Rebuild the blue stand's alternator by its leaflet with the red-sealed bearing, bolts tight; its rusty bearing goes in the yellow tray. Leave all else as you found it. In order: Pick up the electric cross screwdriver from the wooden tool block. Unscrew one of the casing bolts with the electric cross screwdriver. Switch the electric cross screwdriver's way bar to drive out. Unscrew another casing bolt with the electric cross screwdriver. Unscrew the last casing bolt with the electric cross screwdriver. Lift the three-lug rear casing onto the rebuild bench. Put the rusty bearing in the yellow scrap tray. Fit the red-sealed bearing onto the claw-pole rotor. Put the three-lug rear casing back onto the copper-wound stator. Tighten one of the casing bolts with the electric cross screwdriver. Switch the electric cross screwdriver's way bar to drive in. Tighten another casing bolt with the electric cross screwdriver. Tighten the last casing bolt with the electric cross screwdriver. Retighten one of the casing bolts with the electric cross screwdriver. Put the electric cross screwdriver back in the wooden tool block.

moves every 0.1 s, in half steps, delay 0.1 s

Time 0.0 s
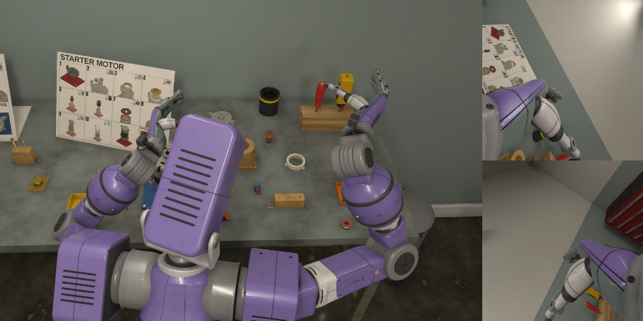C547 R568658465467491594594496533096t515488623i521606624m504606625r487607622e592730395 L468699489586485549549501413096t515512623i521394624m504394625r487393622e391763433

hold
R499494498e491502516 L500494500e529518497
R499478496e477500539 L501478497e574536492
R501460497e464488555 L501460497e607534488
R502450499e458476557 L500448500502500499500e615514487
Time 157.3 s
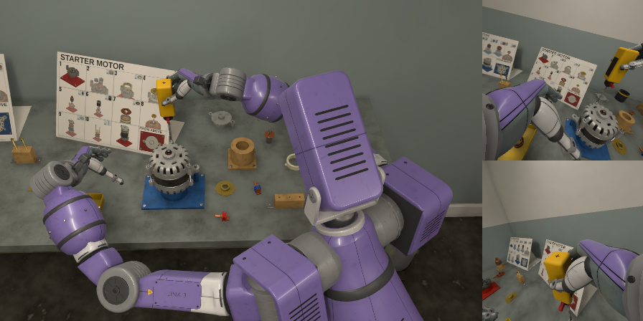C547 R453702503428569491471483594034t525529626i521580627m503576628r487572623e561710486 L418727460563570533547500412096t515513623i521395624m504393625r487393622e443722370

hold
hold
R497520501
hold
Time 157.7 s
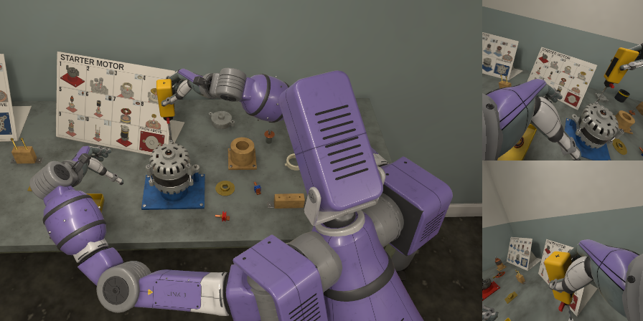C547 R453702502429569491471483594034t525529626i521580627m503576628r487572623e561710487 L418727460563570533547500412096t515513623i521395624m504393625r487393622e443722370

hold
R497520503
hold
hold
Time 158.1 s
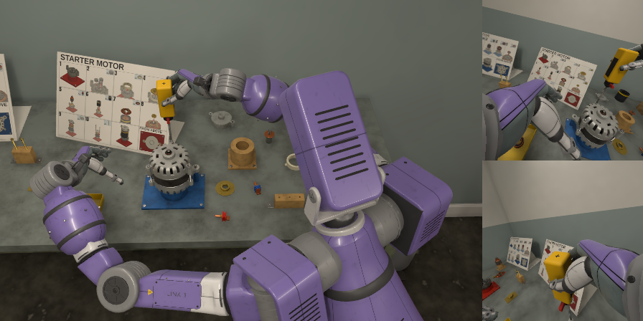C547 R453703502429569491471483594034t525529626i521580627m503576628r487572623e561710487 L418727460563571533547500412096t515513623i521395624m504393625r487393622e443722370

hold
hold
R499520502
hold
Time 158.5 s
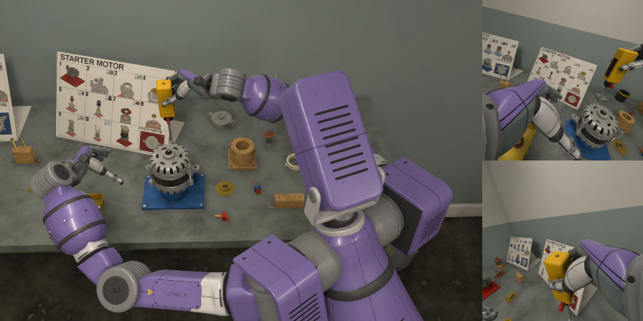C547 R453703503429569491471483594034t525529626i521580627m503576628r487572623e561711486 L418727460563570533547500412096t515513623i521395624m504393625r487393622e443722370

hold
hold
hold
hold
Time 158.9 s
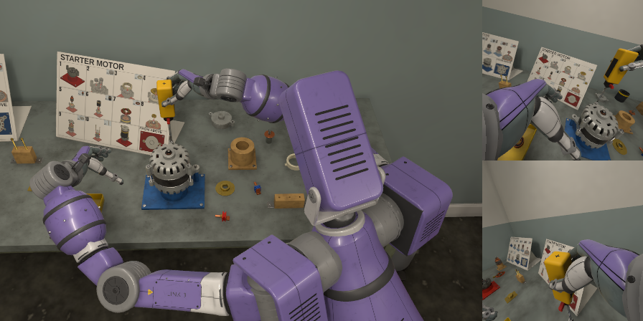C547 R453703503429569491471483594034t525529626i521580627m503576628r487572623e561711487 L418727460563570533547500412096t515513623i521395624m504393625r487393622e443722370

hold
R497520501
hold
hold
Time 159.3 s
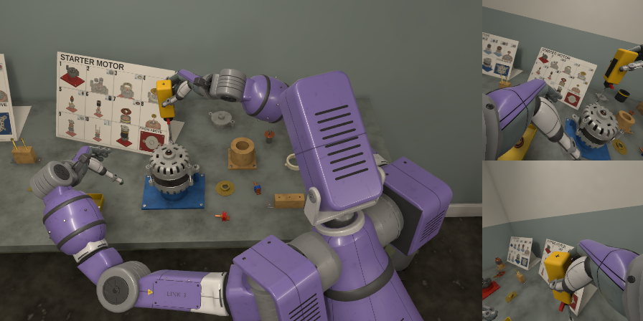C547 R453703503429569491471483594034t525529626i521580627m503576628r487572623e561711487 L418727460563570533547500412096t515513623i521395624m504393625r487393622e443722370

hold
hold
Rt497539484r501484496
Rm500483495
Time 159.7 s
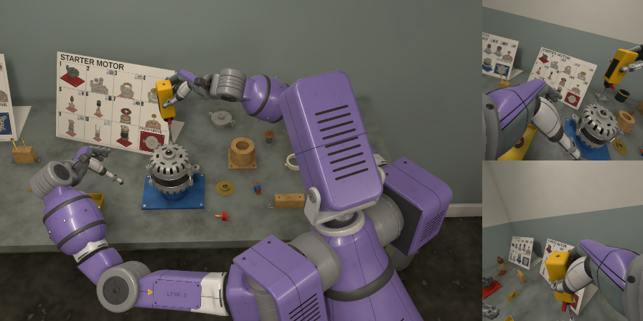C547 R453703502429569489470483594035t522529626i522580627m504578629r488576624e561711487 L418727460563570533547500412096t515513623i521395624m504393625r487393622e443722370

R498518506t498539484
R498510506
R498502506t499539484
hold
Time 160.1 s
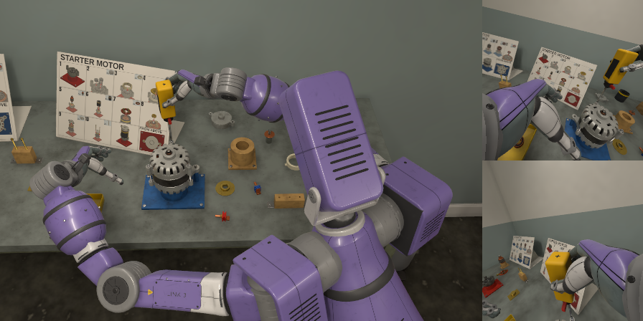C547 R453703502429569488469484594035t522528626i522580627m504578628r488576624e561711487 L418727460563570533547500412096t515513623i521395624m504393625r487393622e443722370

R500502504
hold
hold
R501502507501492498500
R501500509501480498500
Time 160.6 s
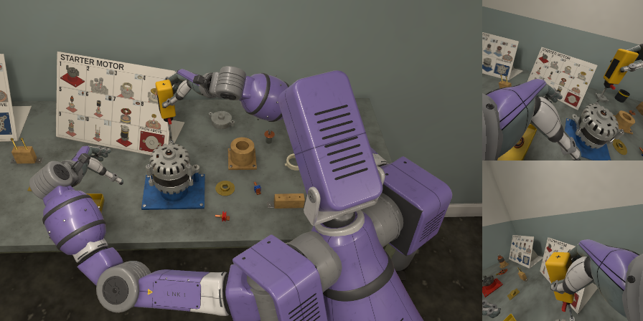C547 R453703502430570488468485594035t521528626i522579627m503577628r487576624e561710486 L418727460563570533547500412096t515513623i521395624m504393625r487393622e443722370

R501492509502476501500e510492506
R500484504502480501500e511486505
R502472501502484501500
R503466497500490500500
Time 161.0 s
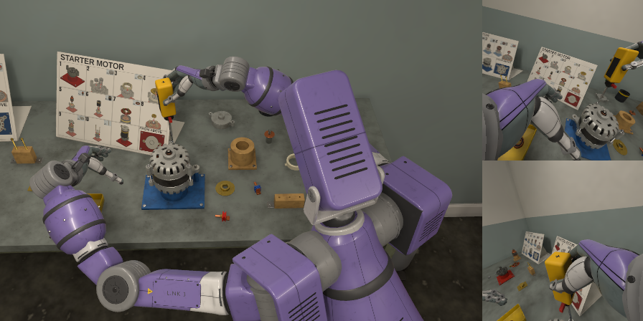C547 R453701503433570477453484587034t524528626i521579627m503575628r487572623e563709488 L418727461563570533547500412096t515513623i521395624m504393625r487393622e443722370

R506470490
R514476477500502500500
R526484457500508500500
R537490437500516500500
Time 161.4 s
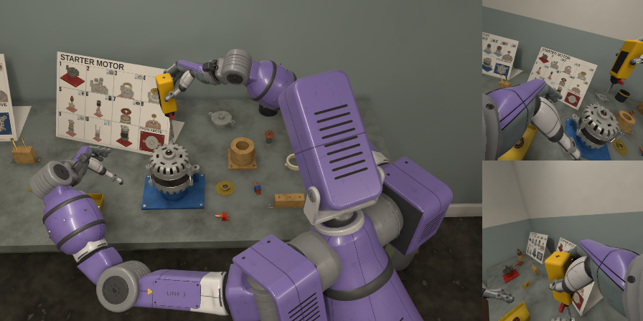C547 R455696500433570475452484586034t525528626i521579627m503575628r487571623e563706488 L418727461563570533547500412096t515513623i521395624m504393625r487393622e443722370

R542496424500520500500
R543498422500520500500
R542500424500520500500e506494502
R540504430500518500500e500490500
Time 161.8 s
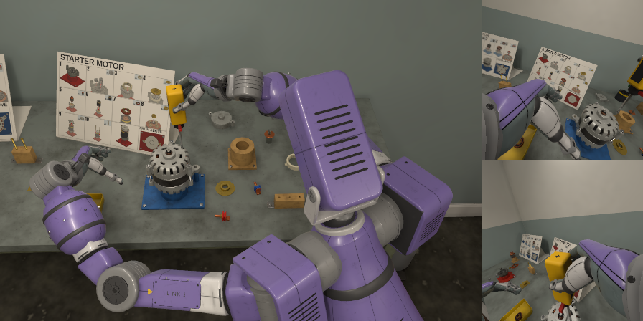C547 R463695486430570485464484592034t525528626i521579627m503575628r487571623e566708489 L418727460563570533547500412096t515513623i521395624m504393625r487393622e443722370

R529510451498514499500
R515518474
R504516491
R501508498
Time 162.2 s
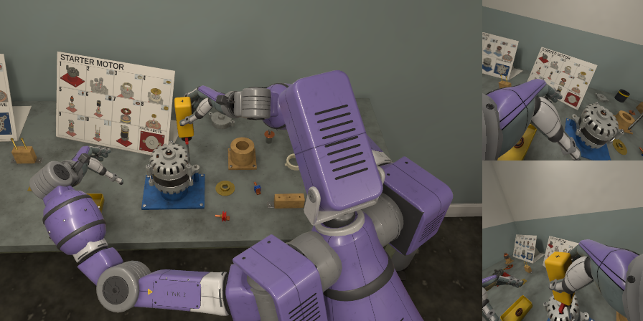C547 R468698477429570490472485595034t525528626i521579627m503575628r487571623e566707489 L418727460563570533547500412096t515513623i521395624m504393625r487393622e443722370

hold
hold
R501498498
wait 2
R500502504504500502500
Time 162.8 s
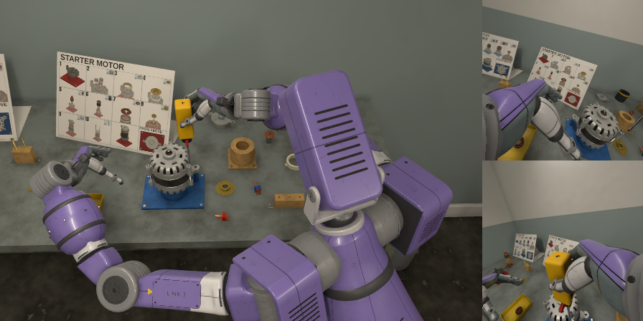C547 R468699477429570490472485595034t525528626i521579627m503575628r487571623e566708489 L418727460563570533547500412096t515513623i521395624m504393625r487393622e443722370

R501506507507500503500
R501510507
R501508503 L500500500
R502506501
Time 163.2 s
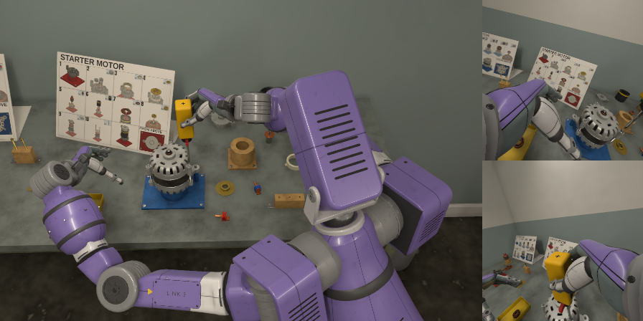C547 R468700478429570492472481594034t525528626i521579627m503575628r487571623e567709489 L418727460563570533547500412096t515513623i521395624m504393625r487393622e443722370

R502506501
R502506501
R500506500
R500504500
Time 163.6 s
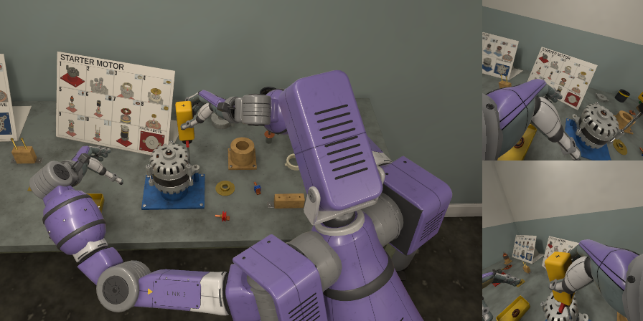C547 R468702478429570492472482594034t525528626i521579627m503575628r487571623e568710490 L418727460563570533547500412096t515513623i521395624m504393625r487393622e443722370

R500506500
R501506498
R501506498
hold
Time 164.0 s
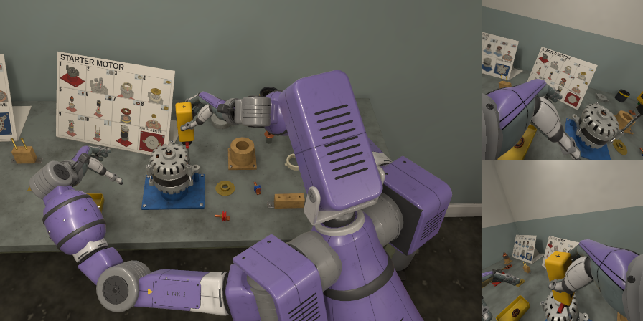C547 R468703478428569492472481594034t525528626i521579627m503575628r487571623e568711490 L418727460563570533547500412096t515513623i521395624m504393625r487393622e443722370

R500504500500500500500
hold
hold
R500496500
R500488500
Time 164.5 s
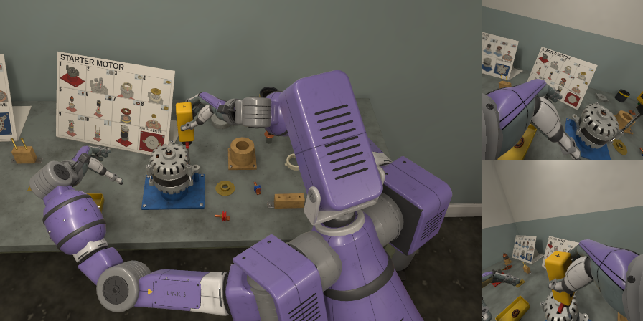C547 R468703478428569493472481594034t526528626i521579627m503575628r487570623e568712490 L418727460563570533547500412096t515513623i521395624m504393625r487393622e443722370

R498482499
R500480500
R502486501
R502492501
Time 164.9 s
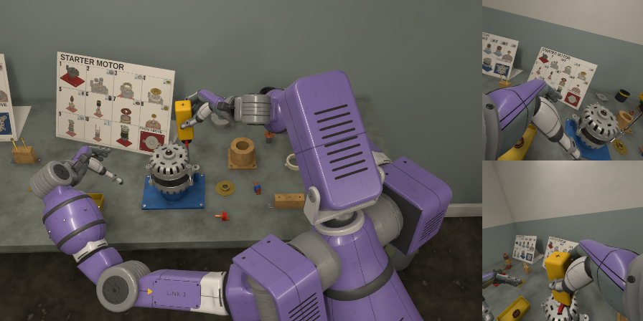C547 R468700478428569492472481594034t526528626i520579627m503575628r487570623e567710489 L418727460563570533547500412096t515513623i521395624m504393625r487393622e443722370

hold
hold
hold
R500500500502500501500
R500504500504500502500
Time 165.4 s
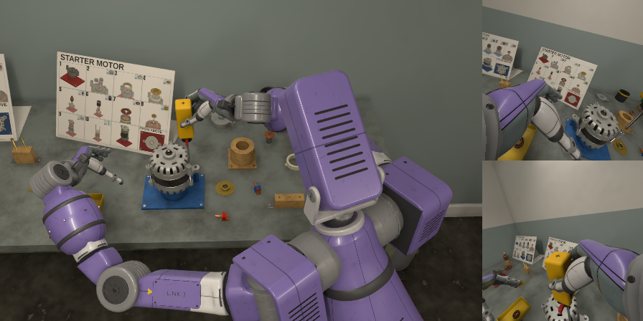C547 R468700478428569492472481594034t526528626i520579627m503575628r487570623e567710489 L418727460563570533547500412096t515513623i521395624m504393625r487393622e443722370

R500506500
R500506500
R500506500
R502506501
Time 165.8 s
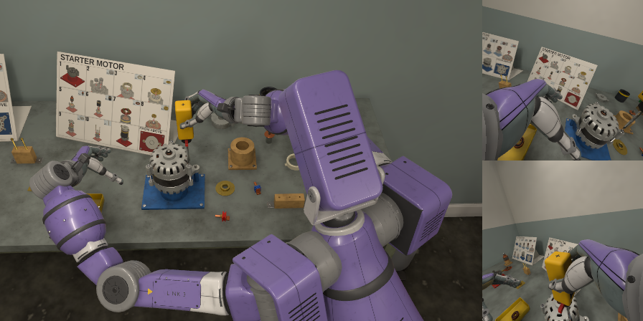C547 R468701478428569493472480594034t526528626i520579627m503575628r487570623e568711489 L418727460563570533547500412096t515513623i521395624m504393625r487393622e443722370

R502506501
R500506500e504498502
R501506498
R501506498
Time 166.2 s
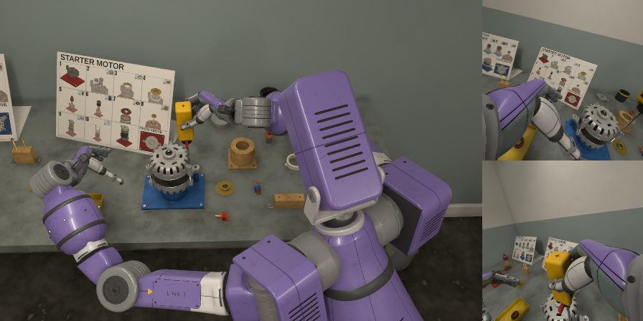C547 R468702478428569494472479594034t526528626i520579627m503575628r487570623e568711490 L418727460563570533547500412096t515513623i521395624m504393625r487393622e443722370

R500506500
hold
hold
hold
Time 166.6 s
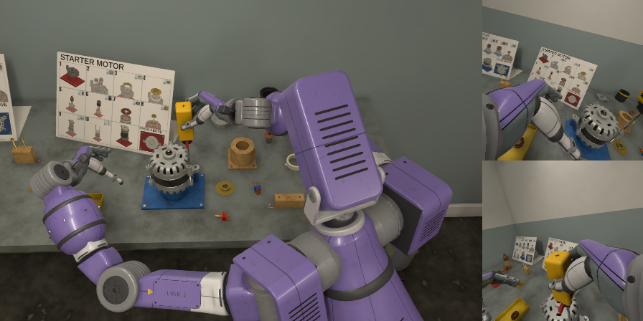C547 R468702478428569494472479594034t526528626i521579627m503575627r487570623e569711490 L418727460563570533547500412096t515513623i521395624m504393625r487393622e443722370

hold
hold
hold
hold
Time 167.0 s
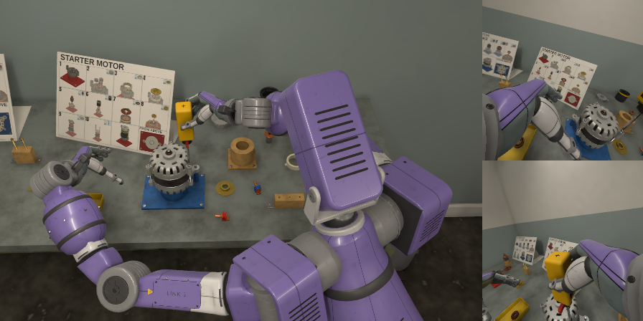C547 R468702478428569494472479594034t526528626i521579627m503575627r487570623e569711490 L418727460563570533547500412096t515513623i521395624m504393625r487393622e443722370

hold
R498514499
R498520499
R500520500
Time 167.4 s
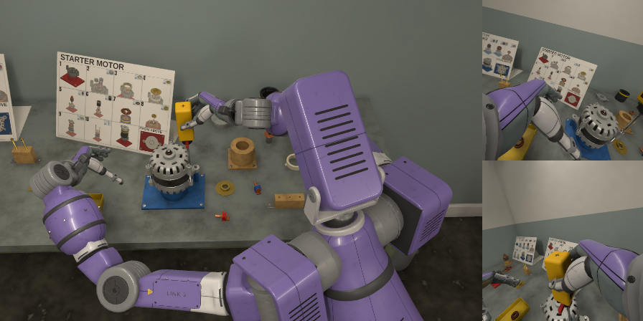C547 R468703478427568494472479594033t527529626i521579627m503574627r488570623e569711490 L418727460563570533547500412096t515513623i521395624m504393625r487393622e443722370

hold
R497520501
hold
hold
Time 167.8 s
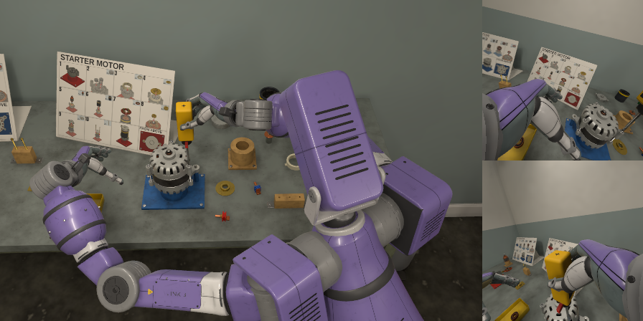C547 R468703478427568494472478594033t529529626i521580627m503575627r488570623e569712490 L418727460563571533547500412096t515513623i521395624m504393625r487393622e443722370

hold
hold
hold
hold
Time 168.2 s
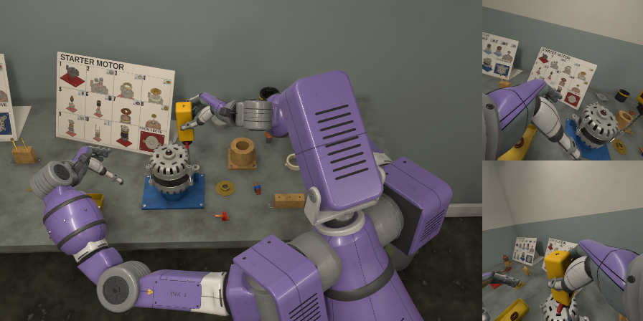C547 R468703478427568494472478593033t529529626i521580627m503575627r488570623e569712490 L418727460563570533547500412096t515513623i521395624m504393625r487393622e443722370

hold
hold
hold
hold
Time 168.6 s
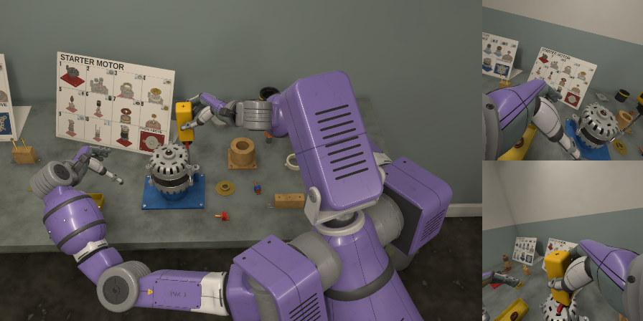C547 R468703478427568494472478593033t529529626i521580627m503575627r488570623e569712490 L418727460563571533547500412096t515513623i521395624m504393625r487393622e443722370

hold
hold
hold
hold
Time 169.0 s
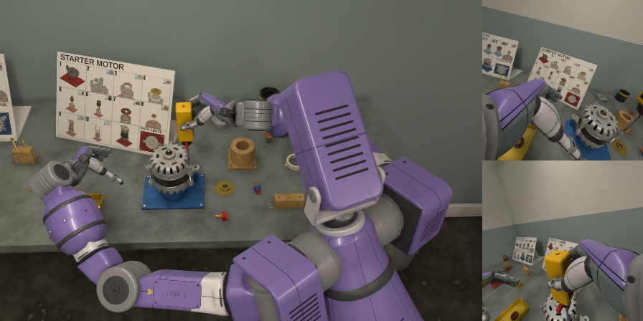C547 R468703478427568494472478594033t529530626i521580627m503574627r488569622e569712490 L418727460563571533547500412096t515513623i521395624m504393625r487393622e443722370

hold
R497508501
R498500499
hold
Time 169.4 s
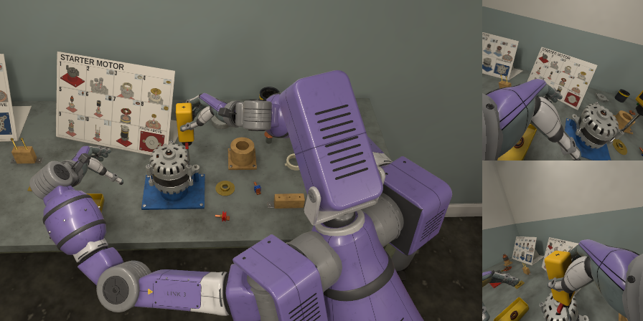C547 R468704478428569494472479594033t528529626i521580627m503575627r488570623e569712490 L418727460563570533547500412096t515513623i521395624m504393625r487393622e443722370

R498496499t494539484
hold
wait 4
R503496499
hold
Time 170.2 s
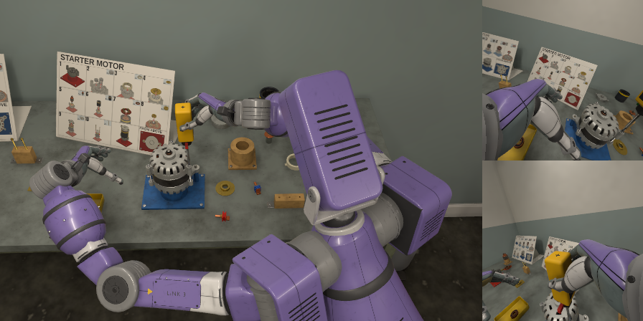C547 R468703478428569493472480594033t527529626i520580627m503575627r487570623e568712490 L418727461563570533547500412096t515513623i521395624m504393625r487393622e443722370

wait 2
R500490500
R501484498
R501480498
R502486501
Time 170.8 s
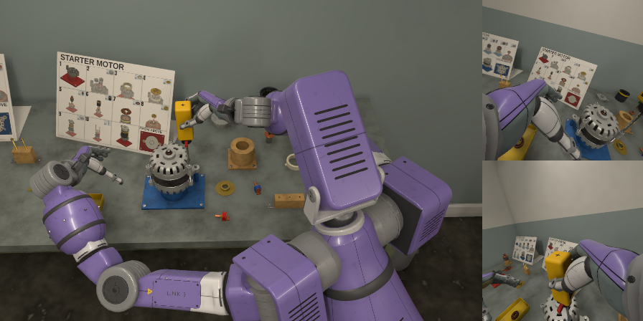C547 R468701478428569493472480594033t527529626i520580627m503575627r487570623e568711490 L418727460563570533547500412096t515513623i521395624m504393625r487393622e443722370

R502486501
R502486501
hold
R500496500
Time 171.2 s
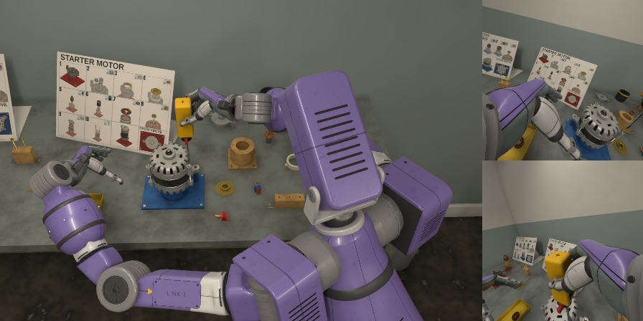C547 R468699478428569493472480594033t527529626i520580627m503575627r487570623e567709489 L418727460563570533547500412096t515513623i521395624m504393625r487393622e443722370

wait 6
R502500501
hold
hold
hold
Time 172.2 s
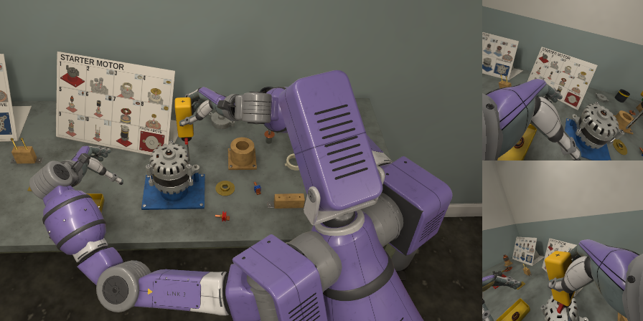C547 R468699478428569493472480594033t527529626i520580627m503575627r487570623e567709489 L418727460563570533547500412096t515513623i521395624m504393625r487393622e443722370

R501502498504500502500
R503508499506500502500
R503510499
R502508501502500501500
R500506500
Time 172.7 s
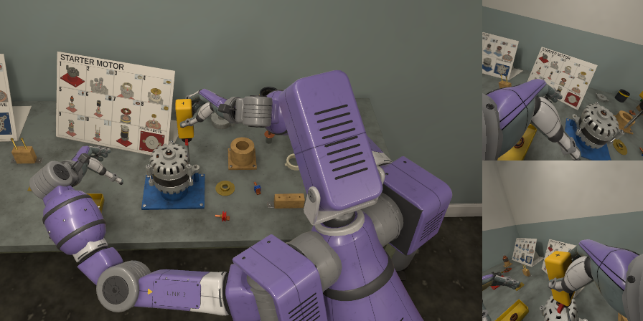C547 R468700478427568495472477593033t527529626i520580627m503575627r487570623e568711490 L418727460563570533547500412096t515513623i521395624m504393625r487393622e443722370

R500506500e504498502
R501506498e504498502
R501506498e502500501
R500506500
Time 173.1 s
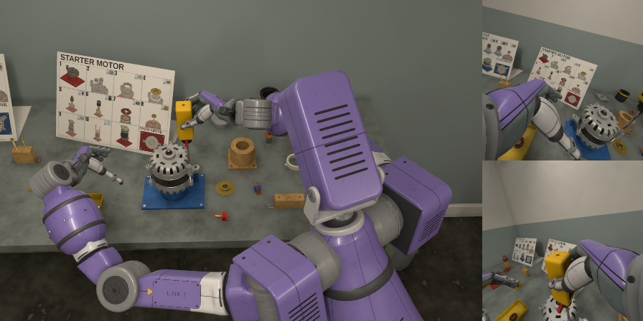C547 R468702478427568495472477593033t527529626i520580627m503575627r487570623e569711490 L418727460563570533547500412096t515513623i521395624m504393625r487393622e443722370

R500506500
R502504501
R502506501
R500506500
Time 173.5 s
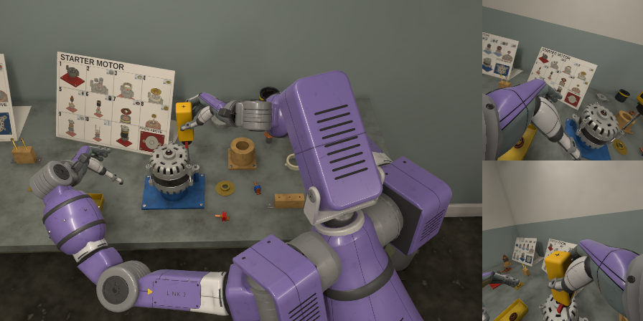C547 R468703478427568495472477593033t528529626i520580627m503575627r487570623e569712490 L418727460563570533547500412096t515513623i521395624m504393625r487393622e443722370

hold
hold
hold
hold
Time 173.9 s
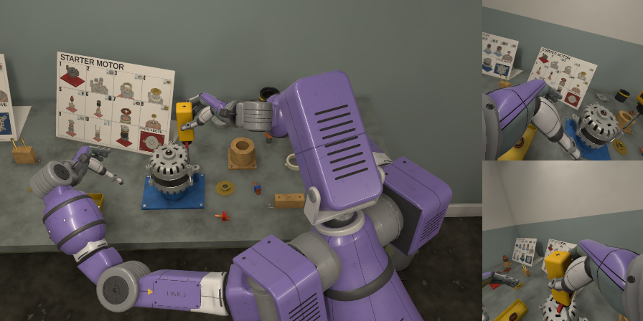C547 R468703478427568495472476593033t528529626i520580627m503575627r487570623e569712490 L418727460563570533547500412096t515513623i521395624m504393625r487393622e443722370

hold
hold
R500510500
R500516500
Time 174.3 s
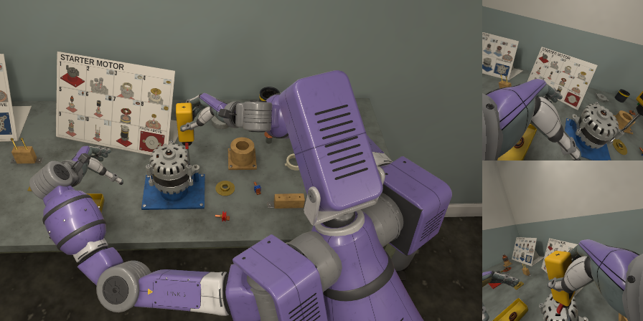C547 R468703478427568495472477593033t528529626i520580627m503574627r488569623e569712490 L418727460563570533547500412096t515513623i521395624m504393625r487393622e443722370

R500518500
hold
hold
hold
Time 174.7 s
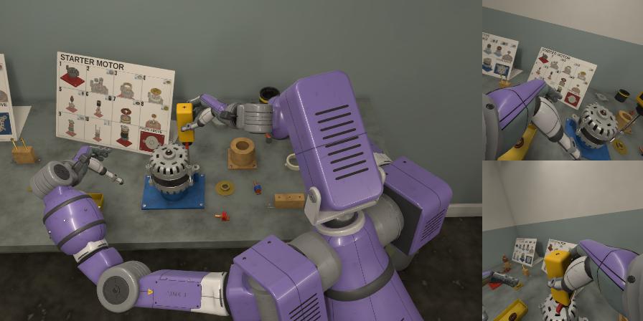C547 R469704478426568496473476593032t530530626i521580627m503574627r488569623e570713490 L418727460563571533547500412096t515513623i521395624m504393625r487393622e443722370

hold
R497516501
hold
hold
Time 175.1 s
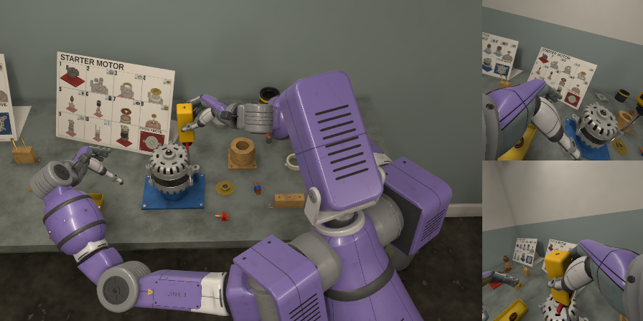C547 R469704478426567495472476593033t529530626i521580627m503575627r488570623e570713490 L418727460563571533547500412096t515513623i521395624m504393625r487393622e443722370

hold
hold
hold
hold
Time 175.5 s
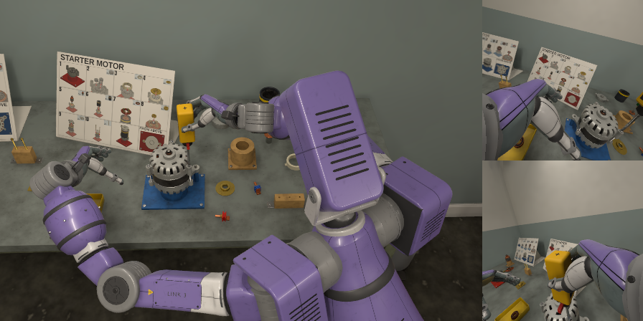C547 R469704478426567494470476592033t528529626i521580627m503575628r488571623e570713490 L418727460563571533547500412096t515513623i521395624m504393625r487393622e443722370

hold
hold
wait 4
R497508503
R497500503
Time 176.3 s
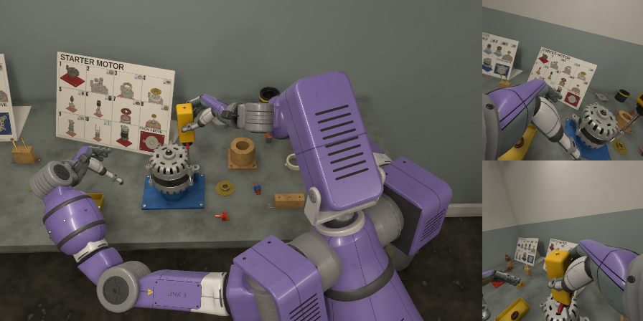C547 R469704478426567494471476593033t528529626i521580627m503575628r488571623e570713490 L418727460563571533547500412096t515513623i521395624m504393625r487393622e443722370

R497500503
hold
hold
R499512502
R499522502
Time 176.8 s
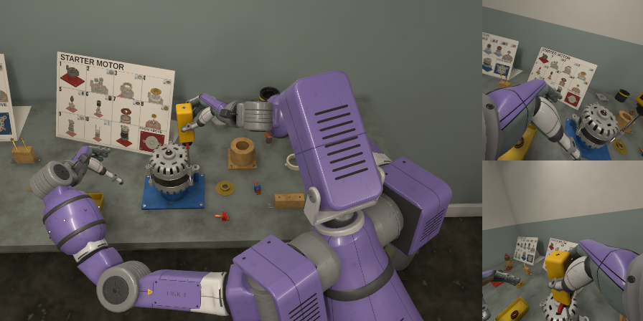C547 R469704478427568494471477593033t528529626i521580627m503575628r488571623e570713490 L418727460563570533547500412096t515513623i521395624m504393625r487393622e443722370

R499522502
hold
hold
hold
hold
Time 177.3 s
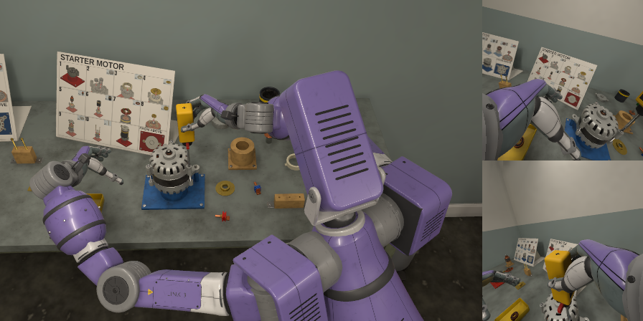C547 R469704478426567494471476593033t528530626i521580627m503575628r488571623e570714490 L418727460563570533547500412096t515513623i521395624m504393625r487393622e443722370

hold
hold
R497520503
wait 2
R497510503
R497502503
R497502503
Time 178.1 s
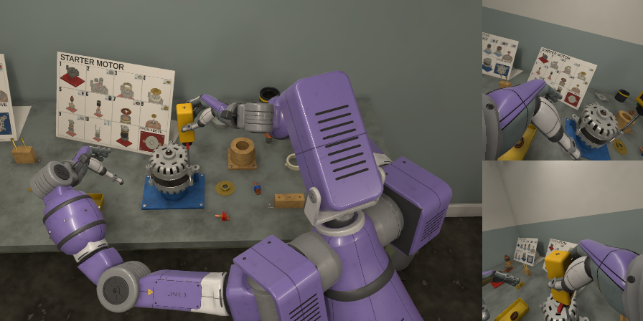C547 R469704478427568494471476593033t528529626i521580627m503575628r488571623e570714490 L418727460563570533547500412096t515513623i521395624m504393625r487393622e443722370

R497502501
hold
hold
R498494504501494498500e507492503
R500486504501486498500e517490507
